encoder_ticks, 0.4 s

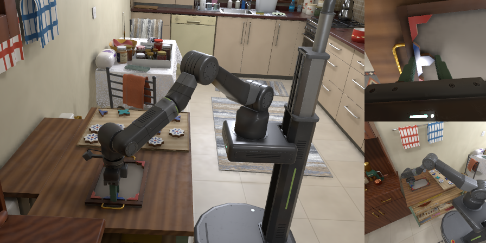R joints -44 69 43 0 67 45, 608 442 30, 0 0 -100, -2 -100 0, 38. Torso joints 481. Base. Camera 425 1395 787, -3 -90 -44, -100 1 5
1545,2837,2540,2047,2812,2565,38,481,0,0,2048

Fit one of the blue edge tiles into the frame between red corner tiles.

1545,2839,2538,2047,2813,2560,53,481,0,0,2048
